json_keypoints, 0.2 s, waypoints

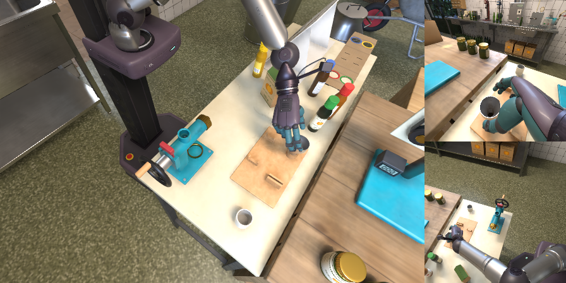R 718 2 111, 55 10 -83, 18 -98 0, 71, tips 15 4 124, 24 90 125, 6 90 125, -10 40 66, -22 39 59. Base. Camera 677 -454 649, -26 46 -85, 83 55 4
{"arm": {"points": [652.1, -9.6, 210.7, 709.4, 46.8, 110.7, 725.8, -42.6, 111.0], "thumb": [15.3, 4.0, 124.1], "index": [23.9, 89.7, 125.3], "middle": [5.9, 90.1, 124.7], "ring": [-9.7, 40.2, 65.9], "little": [-21.5, 39.5, 59.2]}, "base": [0.0, 0.0, 0.000]}

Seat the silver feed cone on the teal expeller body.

{"arm": {"points": [655.9, -10.7, 192.3, 714.8, 42.0, 93.2, 729.5, -38.2, 92.8], "thumb": [15.3, 12.0, 124.1], "index": [23.9, 83.7, 125.3], "middle": [5.9, 84.1, 124.7], "ring": [-9.8, 40.1, 65.2], "little": [-21.0, 39.5, 58.7]}}
